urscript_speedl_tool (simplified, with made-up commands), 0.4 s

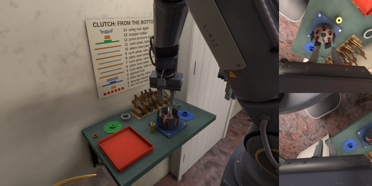R 338 275 516, 0 100 0, -99 0 -14, 15. L 95 292 531, 9 97 22, -93 0 37, 35. Base. Camera 408, -2 43 90, 100 4 0

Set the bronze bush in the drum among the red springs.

right: speedl(in_tool([0.000, 0.000, 0.000, 0.00, 0.00, 0.00]), a=5)
right: rq_move(221)
left: speedl(in_tool([0.144, 0.076, 0.017, -0.01, 0.48, 0.00]), a=5)
left: rq_move(174)
set_base([0.000, 0.000, 0.000])
